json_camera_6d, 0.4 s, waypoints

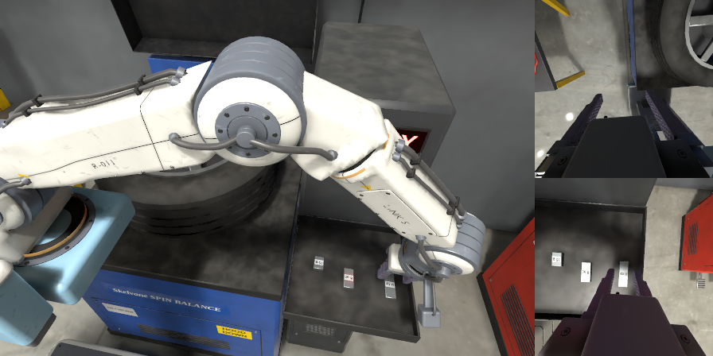R 242 186 603, 8 45 89, 98 15 -16, 35. L -721 -274 748, 0 72 69, 98 13 -14, 80. Camera 570, 0 -72 -69
{"right": {"position": [0.242, 0.186, 0.603], "rotation": [0.203, -0.881, 0.427, 0.976, 0.146, -0.162], "gripper": 0.035}, "left": {"position": [-0.721, -0.274, 0.748], "rotation": [0.187, -0.678, 0.711, 0.982, 0.125, -0.138], "gripper": 0.080}}

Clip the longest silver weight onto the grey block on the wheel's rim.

{"right": {"position": [0.242, 0.207, 0.622], "rotation": [0.178, -0.884, 0.432, 0.982, 0.128, -0.142], "gripper": 0.035}, "left": {"position": [-0.721, -0.274, 0.748], "rotation": [0.187, -0.678, 0.711, 0.982, 0.126, -0.138], "gripper": 0.080}}
